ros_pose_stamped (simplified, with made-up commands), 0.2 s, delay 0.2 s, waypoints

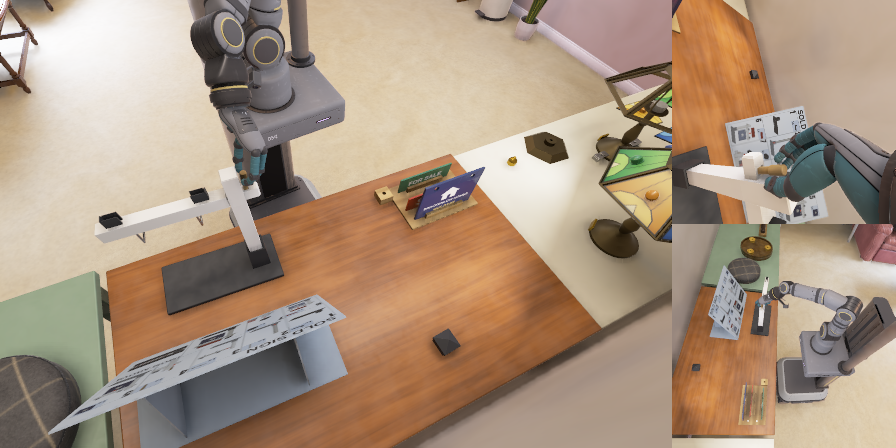R 432 -181 1042, 4 -38 -92, 98 22 -5, 20, tips 13 22 105, 18 54 106, 3 55 106. Base. Camera 874 -246 1515, -47 28 -84, 48 88 2
pose: {position: {x: 0.4315, y: -0.1805, z: 1.0424}, orientation: {x: 0.611, y: 0.767, z: -0.139, w: 0.137}}
gripper: {position: 0.0200}
thumb: {thumb_x: 0.0128, thumb_y: 0.0221, thumb_z: 0.1047}
index: {index_x: 0.0179, index_y: 0.0545, index_z: 0.1055}
middle: {middle_x: 0.0032, middle_y: 0.0549, middle_z: 0.1058}
base: {forward: 0.0000, left: 0.0000, turn_left: 0.000}

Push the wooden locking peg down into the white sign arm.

pose: {position: {x: 0.4318, y: -0.1795, z: 1.0473}, orientation: {x: 0.610, y: 0.768, z: -0.139, w: 0.136}}
gripper: {position: 0.0191}
thumb: {thumb_x: 0.0128, thumb_y: 0.0235, thumb_z: 0.1047}
middle: {middle_x: 0.0032, middle_y: 0.0550, middle_z: 0.1058}
base: {forward: 0.0003, left: -0.0007, turn_left: 0.000}
